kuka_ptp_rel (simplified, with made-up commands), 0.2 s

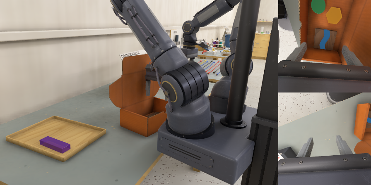R joints -33 4 -41 119 -21 56 4, 342 -290 210, 0 0 -100, 1 100 0, 60. L joints -17 46 32 110 -47 55 -6, 342 -41 129, 0 -1 -100, 100 8 0, 93. Torso joints 514. Base. Camera -296 805 462, 64 -72 -29, -74 -67 2

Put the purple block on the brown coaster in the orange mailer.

R: PTP_REL {A1 0.01, A2 0.00, A3 -0.01, A4 -0.03, A5 0.02, A6 0.03, A7 -0.05}
L: PTP_REL {A1 5.33, A2 -9.92, A3 0.69, A4 6.09, A5 4.93, A6 0.10, A7 3.33}
L: GRIP(86.3)
